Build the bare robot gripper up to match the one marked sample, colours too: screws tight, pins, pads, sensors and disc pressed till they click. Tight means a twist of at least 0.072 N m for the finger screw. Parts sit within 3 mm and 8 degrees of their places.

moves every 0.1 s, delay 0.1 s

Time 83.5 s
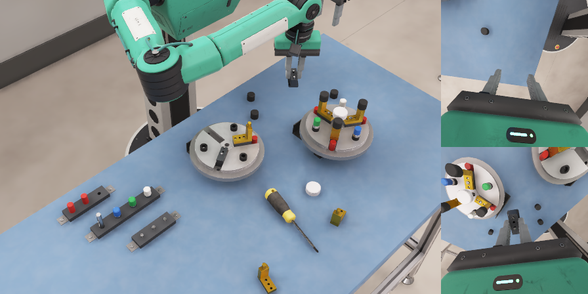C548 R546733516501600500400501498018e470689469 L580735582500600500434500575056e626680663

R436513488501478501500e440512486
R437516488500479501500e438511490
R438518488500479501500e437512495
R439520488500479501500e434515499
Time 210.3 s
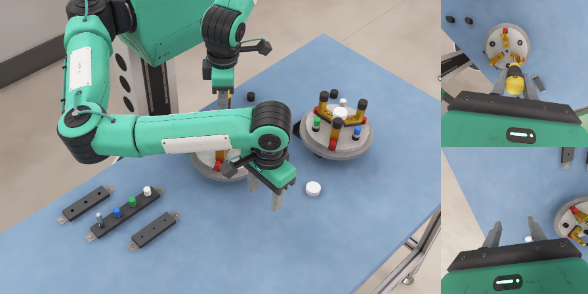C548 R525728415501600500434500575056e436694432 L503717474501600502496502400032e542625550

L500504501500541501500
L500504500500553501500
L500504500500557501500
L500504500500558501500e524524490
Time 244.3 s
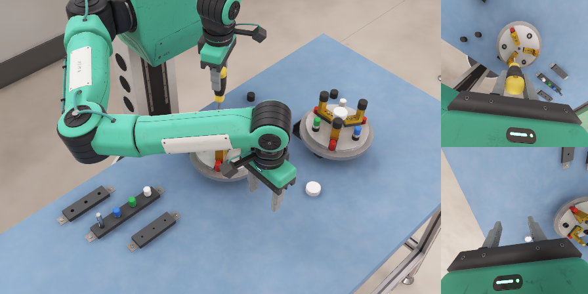C548 R525728415501600500434500575056e436694432 L501714488501600501477501403032e543617560

L500500503500487500500
hold
hold
L500499502500500500500
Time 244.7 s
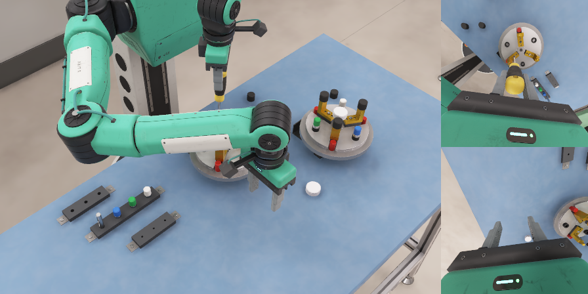C548 R525729414500600500434500575056e436694432 L501714489500600502489502401032e542616561

hold
L500500502
L499503501500501500500
L499506501500502500500e497502495
L500509501499502500500e498503494
L500509501499504500500
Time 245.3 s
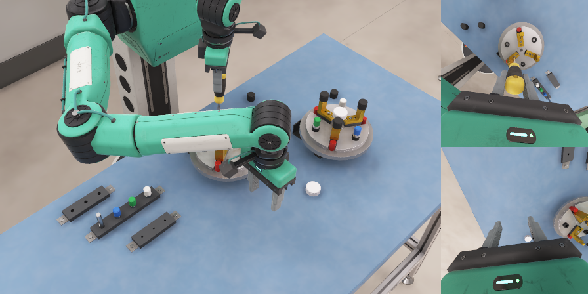C548 R525729414500600500434500575056e436694432 L501716489500600502487502401032e541616560

L501506501500514500500
L500504500500526500500
L500504500500541501500
L500504499500553501500
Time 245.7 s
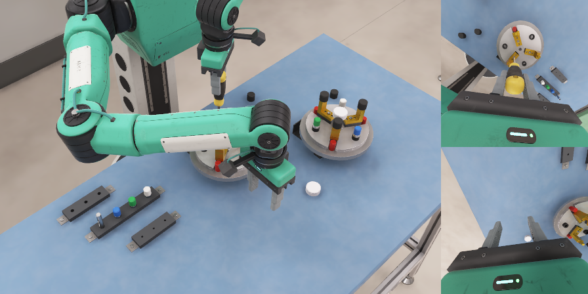C548 R525728415501600500434500575056e436694432 L500718488501600501460502409032e547621557

L499504499500558501500
L498504500500558501500
L498504501500559501500e525527487
L498504501500559502500e523527488
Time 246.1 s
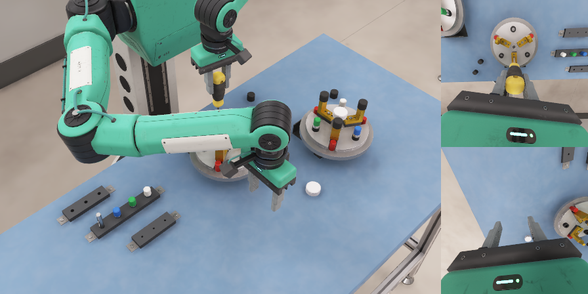C548 R525729415501600500434500575056e436694432 L500718488501600501404502471032e558631552

L498504501500558502500
L498504502500558501500
L498504502500559502500
L499504502500559502500e517528490
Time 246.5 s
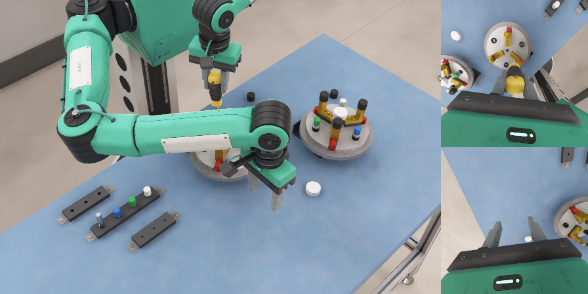C548 R525728415501600500434500575056e436694432 L499718488501600501416500555032e566642547

L499504503500559502500e514526491
L499504503500559501500
L500504503500559501500
L501504503500558502500
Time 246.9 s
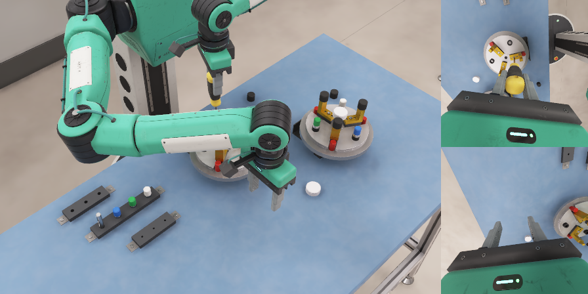C548 R525728415501600500434500575056e436694432 L498718489502600502489498599032e571651544

L502504503500559502500e511525494
L502504503500559502500e509523494
L502504502500559501500e509524494
L502504502500558501500e508525494
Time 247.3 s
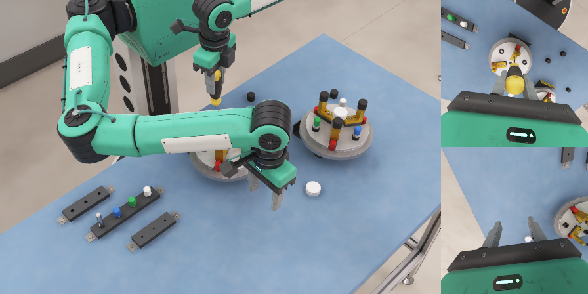C548 R525728415501600500434500575056e436694432 L499718489501600502562498579032e574658542

L502504501500558501500e507523495
L503504501500557501500e506521496
L502504501500547501500e505518497
L502503501499532501500
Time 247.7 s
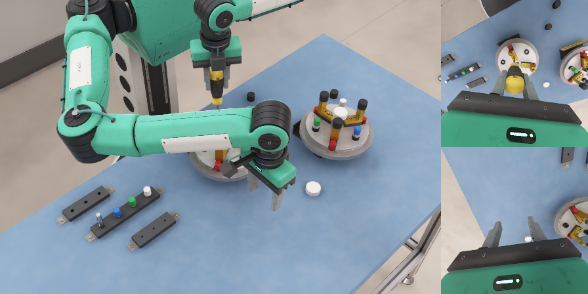C548 R525728415501600500434500575056e436694432 L499718489501600502600499504032e576666540

L500498501499507500500
L499492501499481500500
L498491501499460500500
L498494502499448499500e496481505
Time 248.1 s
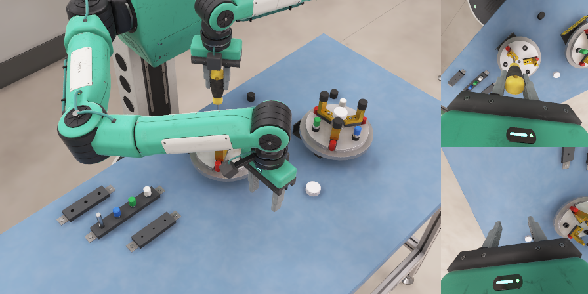C548 R525729414500600500434500575056e436694432 L499717489501600502600499491032e576667540

L498498502500443499500e495480505
L498499501500442500500
L498499500499442500500
L499499500499442500500e493480506
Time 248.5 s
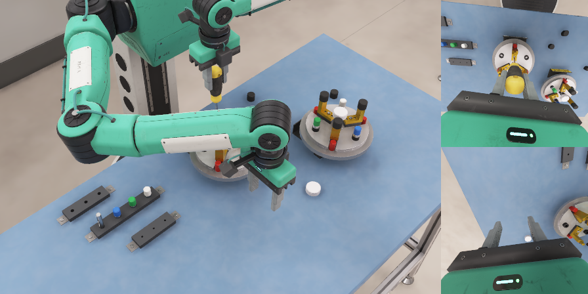C548 R525728414501600500434500575056e436694432 L498716489501600502566498575032e574657543

L499498500500442500500
L499498500500441499500
L500499500499441499500e489478507
L501499499499441499500
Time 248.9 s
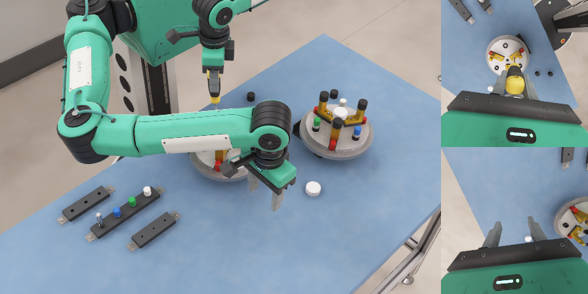C548 R525728415500600500434500575056e436694432 L498715488500600502494498600032e571650545

L502498500499442500500
L502499500499442500500e487477509
L503499500500442500500
L502498501500441499500
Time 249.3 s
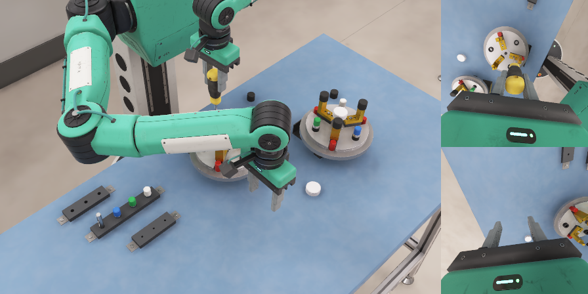C548 R525729414500600500434500575056e436694432 L499716488500600501419499559032e565639549

L502498502500441499500e480476510
L503499502499442499500
L503500502499442499500
L502500503500442499500
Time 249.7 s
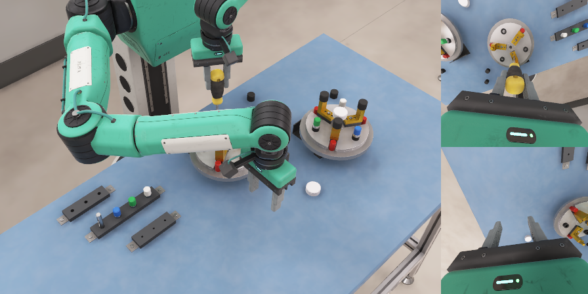C548 R525729414500600500434500575056e436694432 L500716487500600501407501464032e554626555

L502500504500442500500e470479510
L502499504500444500500e468479510
L501499504500454499500e474485507
L501499503500466499500
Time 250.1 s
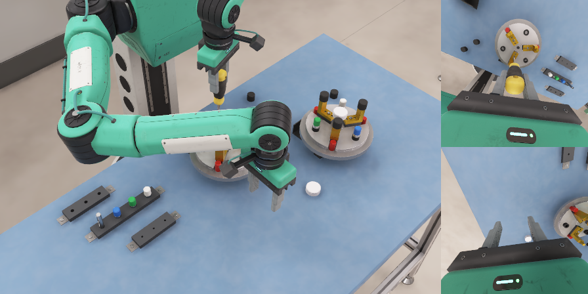C548 R525728414500600500434500575056e436694432 L501716488500600501466501406032e542617560

L501499502500482500500
L501499502500494500500
L500499502
hold
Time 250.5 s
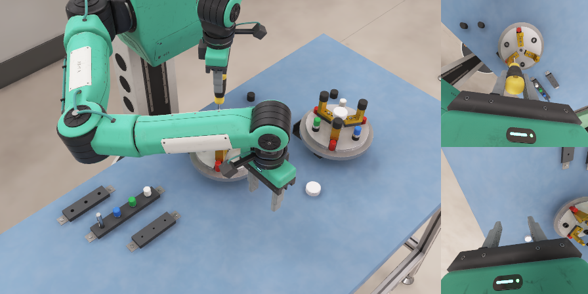C548 R525729414500600500434500575056e436694432 L501716488501600501489501401032e539615561

hold
hold
L500505501500502500500
L500510501500506500500
L500507501500515500500
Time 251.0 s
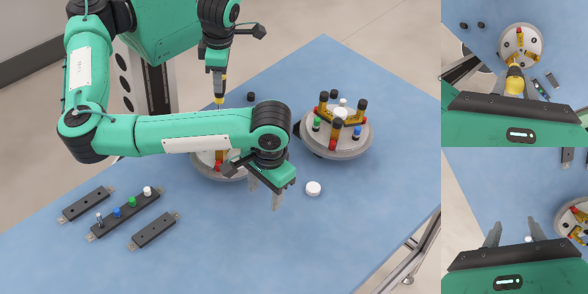C548 R525728415501600500434500575056e436694432 L501717489501600501488502401032e539616560

L500504501500527500500
L500504500500541501500
L499504499500552501500
L499504499500557501500
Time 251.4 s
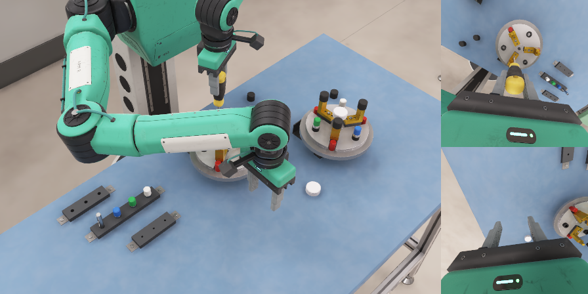C548 R525728415501600500434500575056e436694432 L500718488501600501451502413032e545620557

L499504500500558502500e530527486
L498504501500559502500e527527487
L497504501500559501500e525529487
L498504501500558501500e523530487
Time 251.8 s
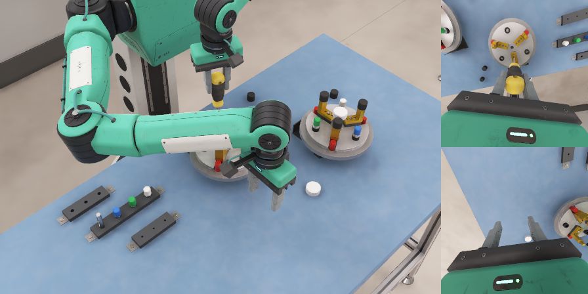C548 R525729415501600500434500575056e436694432 L499718487501600501400501493032e559632551

L498504502501559502500e522530487
L499504502501559502500e521529489
L499504503500558502500e519529490
L499504503500558502500e517529490
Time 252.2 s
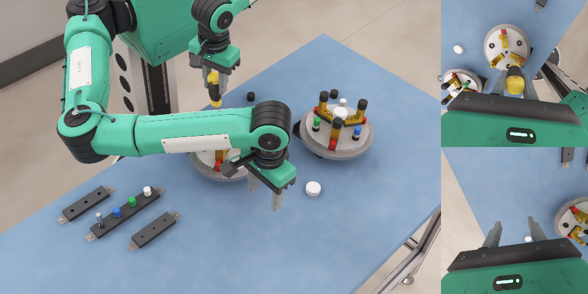C548 R525729415501600500434500575056e436694432 L499718488501600502431500572032e567643547

L499504503500559502500e515528491
L500504503501559502500e513527491
L501504503501559502500e513527492
L501504503500559502500e513527493
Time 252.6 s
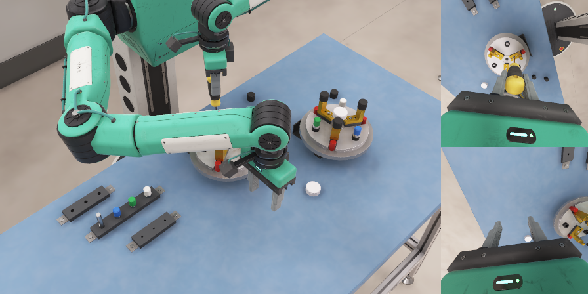C548 R525728415501600500434500575056e436694432 L498718488501600502500498600032e570650544

L501504503500559502500e512527494
L502504503500558501500e510526494
L502504502500559501500e509525495
L503504501500559501500e508524495
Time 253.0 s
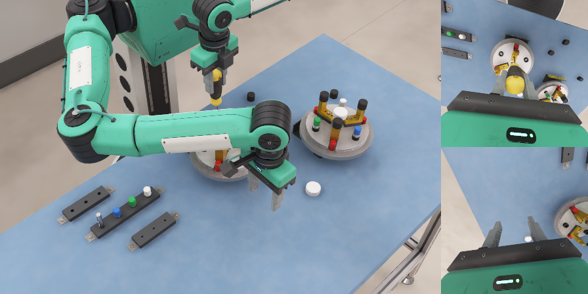C548 R525728415501600500434500575056e436694432 L499718489501600502584498555032e575662541

L503504501500557501500e506522495
L502504501500547501500e506518497
L502503501500532501500
L500498501500506500500
